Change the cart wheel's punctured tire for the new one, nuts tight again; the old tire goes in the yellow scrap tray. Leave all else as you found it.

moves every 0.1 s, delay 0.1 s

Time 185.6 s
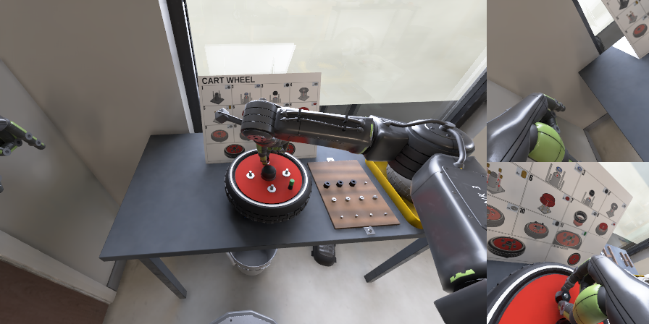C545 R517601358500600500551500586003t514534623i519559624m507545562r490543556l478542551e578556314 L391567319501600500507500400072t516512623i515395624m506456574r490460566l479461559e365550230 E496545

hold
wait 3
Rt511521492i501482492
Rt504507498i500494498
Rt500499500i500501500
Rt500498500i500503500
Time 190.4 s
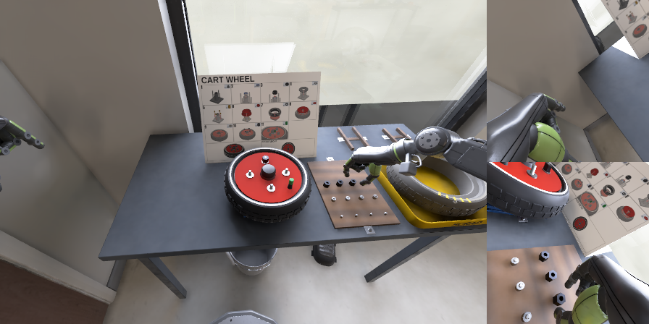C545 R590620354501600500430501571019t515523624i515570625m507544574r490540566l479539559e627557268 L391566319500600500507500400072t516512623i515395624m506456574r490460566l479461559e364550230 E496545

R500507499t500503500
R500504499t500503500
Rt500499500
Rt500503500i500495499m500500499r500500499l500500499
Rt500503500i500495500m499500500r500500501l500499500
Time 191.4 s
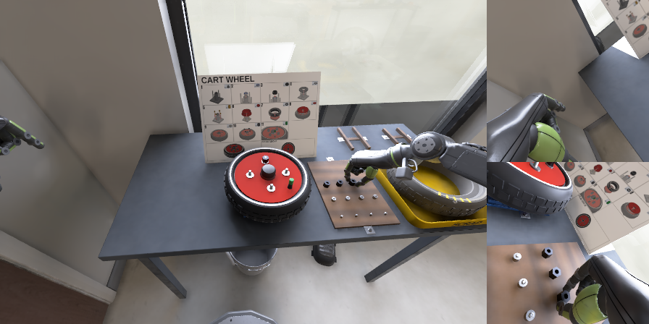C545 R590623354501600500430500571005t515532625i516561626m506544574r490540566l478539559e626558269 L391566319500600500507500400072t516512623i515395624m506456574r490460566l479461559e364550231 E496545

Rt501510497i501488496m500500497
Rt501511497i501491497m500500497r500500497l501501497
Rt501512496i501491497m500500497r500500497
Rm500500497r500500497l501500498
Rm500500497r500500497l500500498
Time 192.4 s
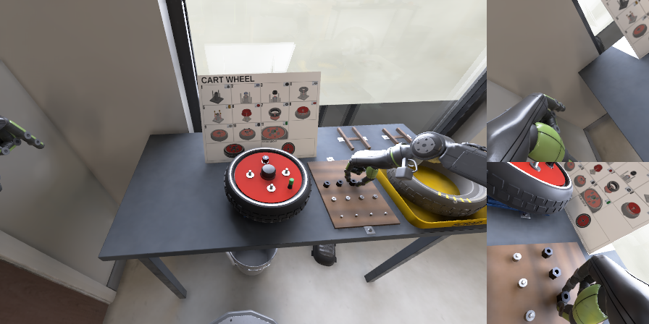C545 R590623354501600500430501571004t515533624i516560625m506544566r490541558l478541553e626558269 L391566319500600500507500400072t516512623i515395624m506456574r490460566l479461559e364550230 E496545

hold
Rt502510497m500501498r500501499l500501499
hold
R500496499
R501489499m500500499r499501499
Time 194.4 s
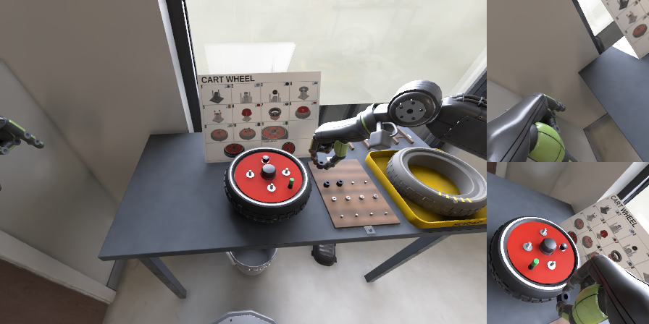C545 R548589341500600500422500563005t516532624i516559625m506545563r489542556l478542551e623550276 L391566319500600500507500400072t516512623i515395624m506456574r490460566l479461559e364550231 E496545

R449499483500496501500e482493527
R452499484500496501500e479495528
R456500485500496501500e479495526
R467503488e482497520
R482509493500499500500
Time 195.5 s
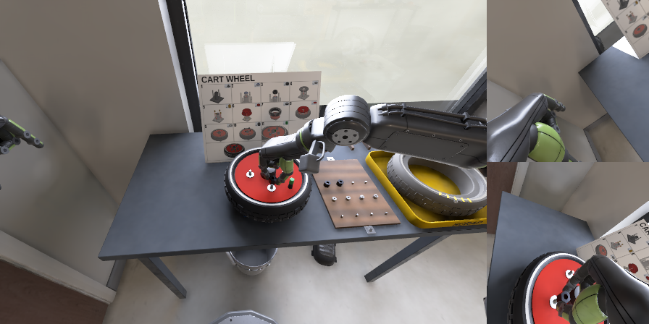C545 R518592332500600500417500556005t516532624i516559625m506545563r489542556l478542551e610547294 L391566319501600500507500400072t516512623i515395624m506456574r490460566l479461559e365550231 E496545

hold
R502499499
hold
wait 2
R501504500
R501509500
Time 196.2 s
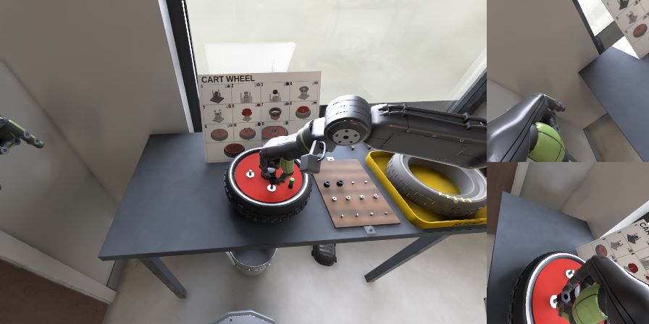C545 R518593332500600500417500556005t516532624i516559625m506545563r489542556l478542551e610548294 L391566319501600500507500400072t516512623i515395624m506456574r490460566l479461559e365550231 E496545

R501509500
R501507499
R501506499
R501505499t500508498i501492497r500501500
Rt500503499i500497499r500501500
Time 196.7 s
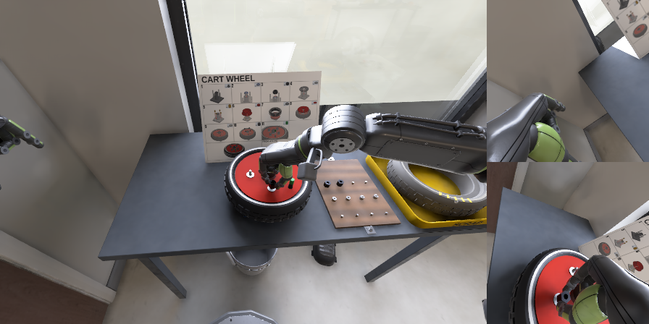C545 R518598332500600500417500556005t516532624i516559625m506545563r490542556l478542551e610550294 L391566319501600500507500400072t516512623i515395624m506456574r490460566l479461559e365550231 E496545

Rt500499500i500501500r500499500
Rt501497500i500503500r500499500
Rt501497500
R501499499t500498500
Rt499500500i500502500m500500502r500500501l500499501
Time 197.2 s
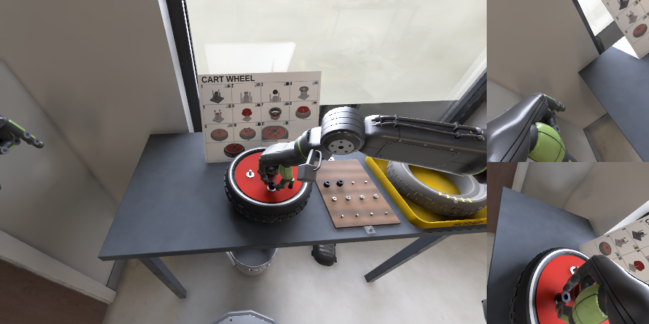C545 R518598332500600500417500556010t516529624i516563625m506545563r490542556l478542551e610550294 L391566319501600500507500400072t516512623i515395624m506456574r490460566l479461559e365550231 E496545

Rt499500500i499503500r500498503l500500503
Rm500499507r500499506l501498505
Rt500499500m500499508r500499504l501499503
Rr500500503l501498504
R501499501t500499501m500501503r500500502
R501499508m500500502r500500502l501499503
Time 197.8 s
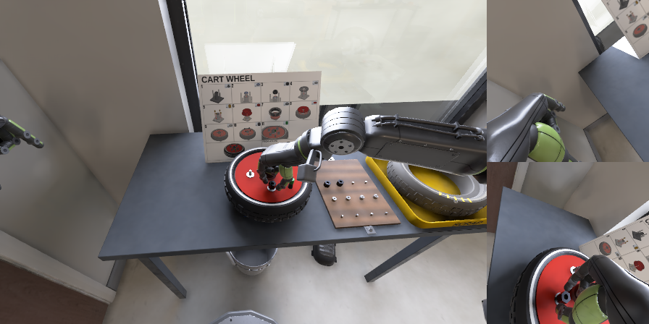C545 R518598333500600500417500556012t515528624i515566625m506544571r490540563l479539557e610550294 L391566319501600500507500400072t516512623i515395624m506456574r490460566l479461559e365550231 E496545

R499499513m500500502r500500502l500500502
R492499499r500500502
R487499481m500500502r500500502
R498499476
R512499483t504506499
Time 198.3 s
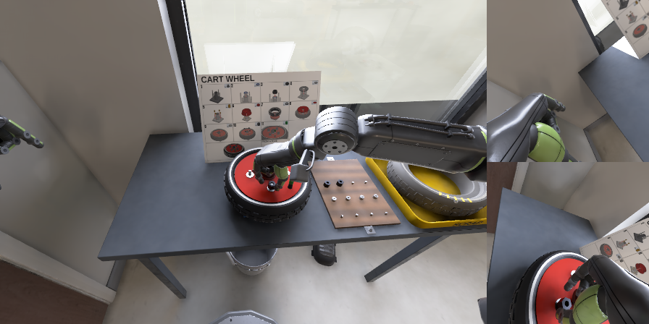C545 R516598330500600500417500556014t514526625i515566625m507544574r490540566l478539559e609550295 L391566319501600500507500400072t516512623i515395624m506456574r490460566l479461559e365550230 E496545

R521499502t501502499
R519500519
R505500523i500498500
R489501515500500500500i500494499e486496514
R481500496i500498500
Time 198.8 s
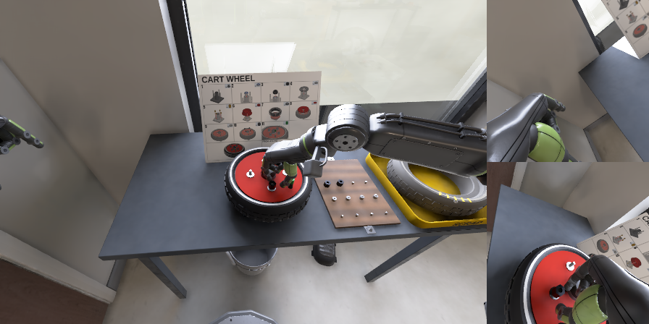C545 R520598335500600500417500556012t515528624i515567625m507544574r490540566l478539559e612551293 L391566319500600500507500400072t516512623i515395624m506456574r490460566l479461559e364550231 E496545

R483499480
R497498475
R512498482t505505500
R521499502
R519500520t500501500
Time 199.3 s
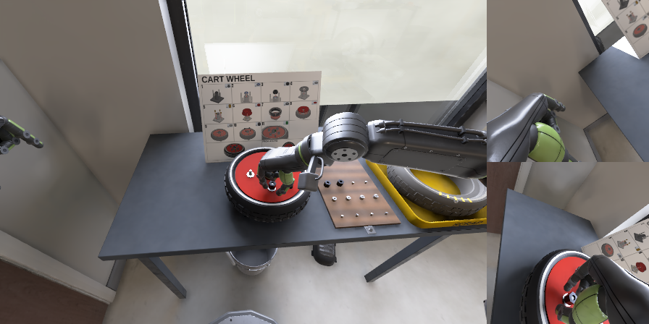C545 R519598329499600500417499556012t516528624i515567626m507544574r490540566l478539559e612550293 L391566319501600500507500400072t516512623i515395624m506456574r490460566l479461559e365550231 E496545

R505500525
R490500516t499500500
R481499496
R483499479
R498499475t503501500
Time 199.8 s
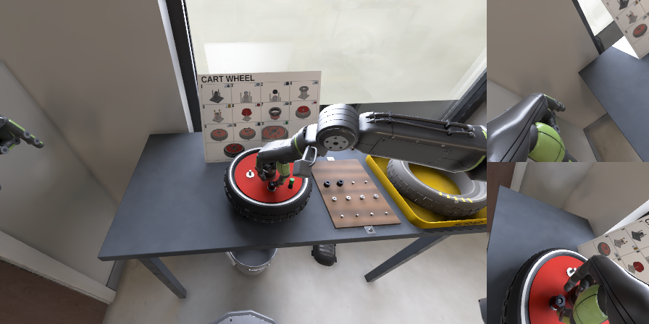C545 R515598332500600500417500556016t510523625i515565626m507544574r490540566l478539559e608550296 L391566319500600500507500400072t516512623i515395624m506456574r490460566l479461559e364550230 E496545

R512499483t506505500
R520500502t502502500e513497486
R519500519
R505499524i500499500
R490500516i500495499
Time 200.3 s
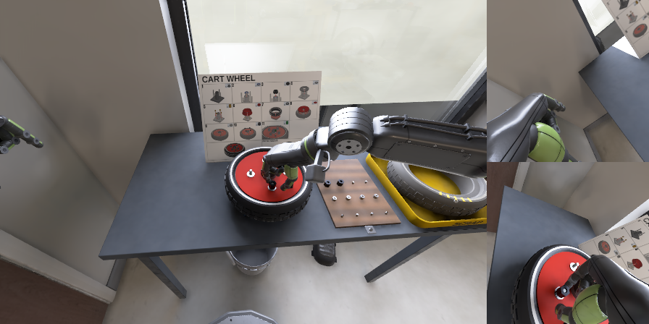C545 R521598335500600500417500556012t515528625i515567626m507544574r490540566l478539559e612549293 L391566319501600500507500400072t516512623i515395624m506456574r490460566l479461559e365550231 E496545

R482500497
R484499480
R497498475
R512498482
R520499502
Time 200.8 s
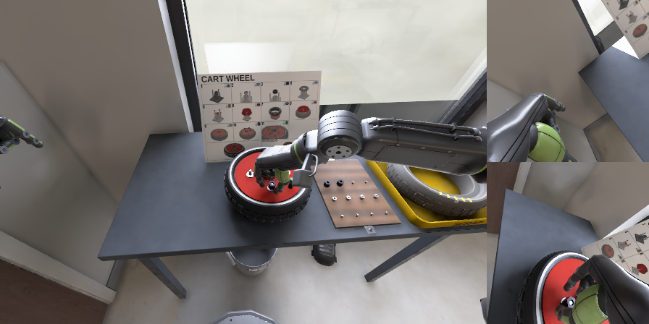C545 R517598329500600500417500556012t515527625i515565625m507544574r490540566l478539559e609549295 L391566319501600500507500400072t516512623i515395624m506456574r490460566l479461559e365550231 E496545

R518500519
R505500525
R490501517
R481500497
R483499479e493496507
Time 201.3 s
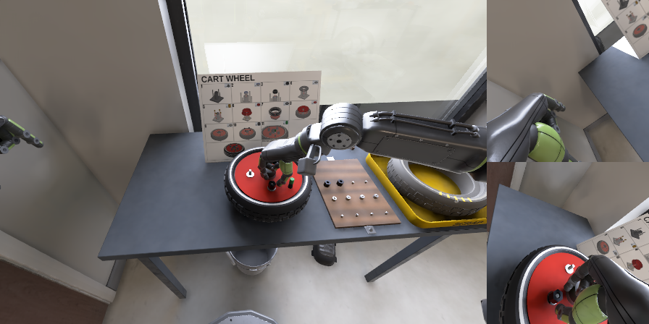C545 R518598336500600500417500556012t515528625i515566625m507544574r490540566l478539559e610550294 L391566319500600500507500400072t516512623i515395624m506456574r490460566l479461559e364550231 E496545

R497498474e504496496
R512498482
R521500502
R519500519
R505500524
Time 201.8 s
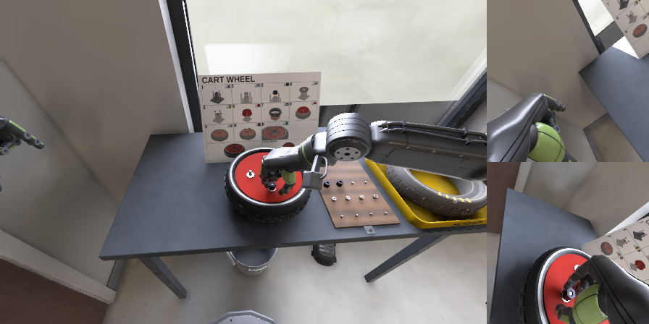C545 R521598332500600501417499556014t515528625i515571626m507544574r490540566l478539559e613550292 L391566319501600500507500400072t516512623i515395624m506456574r490460566l479461559e365550231 E496545

R490500517
R481499497
R483499479
R497499475
R512499482
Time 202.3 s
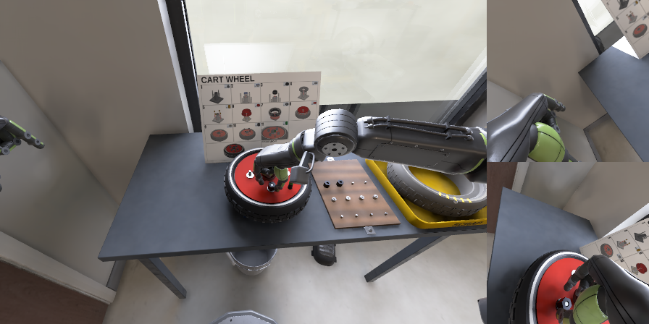C545 R516599330500600500417500556013t514526625i515566625m507544574r490540566l478539559e609550295 L391566319501600500507500400072t516512623i515395624m506456574r490460566l479461559e365550230 E496545

R521499502
R519499520e507497492
R505500524
R490500516
R481499497
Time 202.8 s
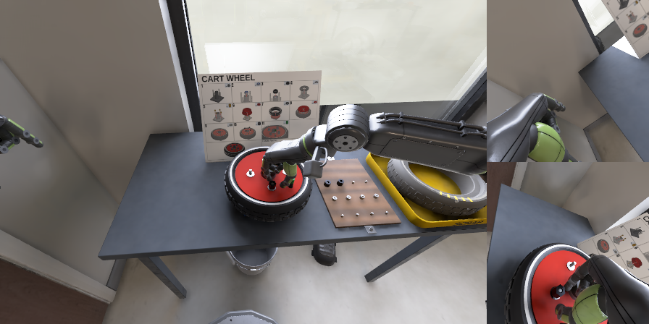C545 R519598336500600500417500556012t515528625i515566625m507544574r490540566l478539559e610549295 L391565319500600500507500400072t516512623i515395624m506456574r490460566l479461559e364549231 E496545

R483499479
R497499474
R512499482
R521499503
R519500520
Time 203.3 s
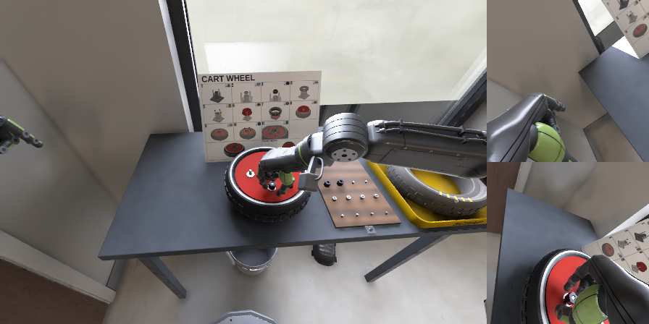C545 R520598329499600500417499556013t515528625i515567626m507544574r490540566l478539559e612549293 L391565319501600500507500400072t516512623i515395624m506456574r490460566l479461559e365550231 E496545

R505500524
R490500516
R481499496
R481499480e490495509
R488498481
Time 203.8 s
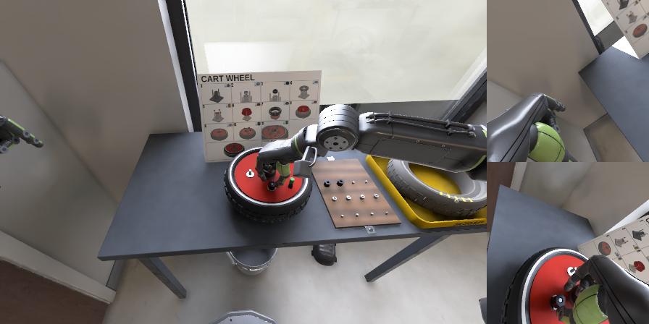C545 R516598334500600500417500556016t511524625i515566625m507544574r490540566l478539559e609550295 L391566319500600500507500400072t516512623i515395624m506456574r490460566l479461559e364549230 E496545

Rt505506499
hold
R501500500t500501500
hold
Rt499499500
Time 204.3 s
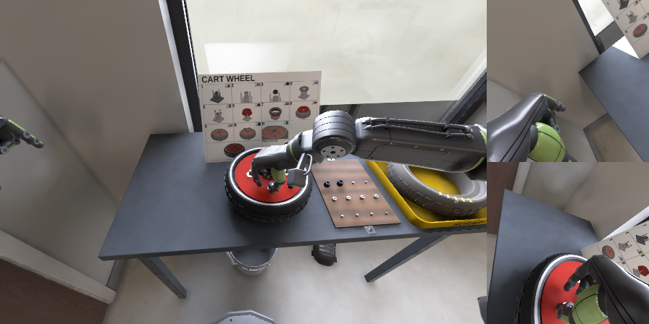C545 R514598331500600500417500556011t516528624i515566625m507544574r490540566l478539559e608549297 L391566319501600500507500400072t516512623i515395624m506456574r490460566l479461559e365550231 E496545

R506499495
R514499489
R520499496
R522499513
R512499522
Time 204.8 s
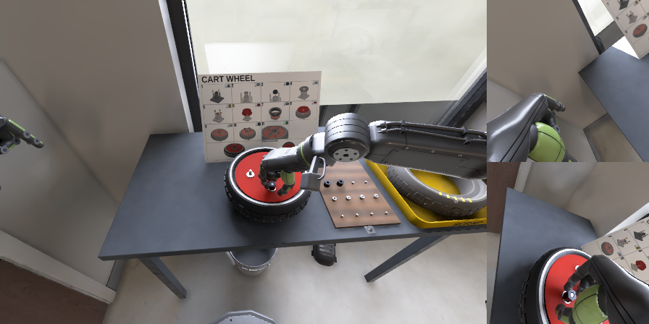C545 R520598331499600500417499556015t515527624i515570626m507544574r490540566l478539559e613549292 L391566319501600500507500400072t516512623i515395624m506456574r490460566l479461559e365550231 E496545

R497500522
R484500506
R481500487
R490499476
R505499476t505504500
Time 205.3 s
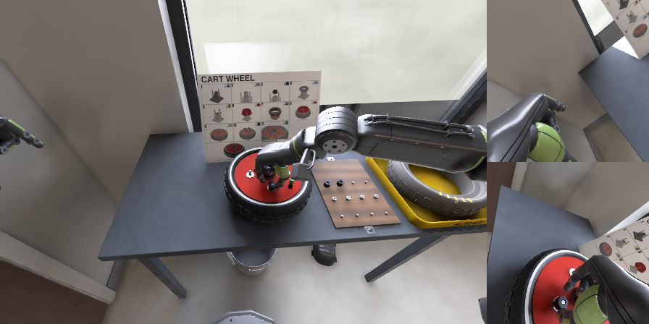C545 R515599332500600500417500556017t511523625i515566625m507544574r490540566l478539559e608550296 L391566319500600500507500400072t516512623i515395624m506456574r490460566l479461559e365550230 E496545

R518499492t503504500
R521499513e512499488
R512499523e501498499
R497501523e491497510
R484501506t500499500
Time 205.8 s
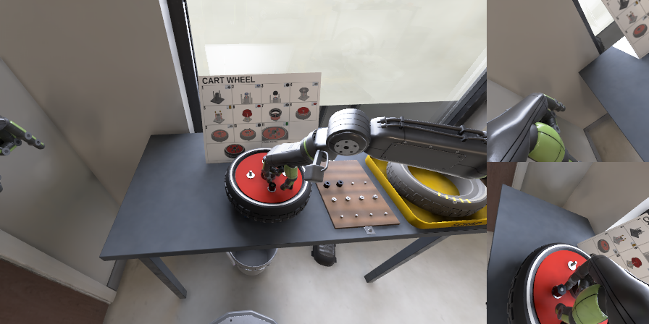C545 R520599336500600500417499556012t515528624i515566626m507544574r490540566l478539559e611550294 L391567319500600500507500400072t516512623i515395624m506456574r490460566l479461559e365550230 E496545

R480499486
R490497476
R505498476t505504500
R518499492t502504499
R521500513
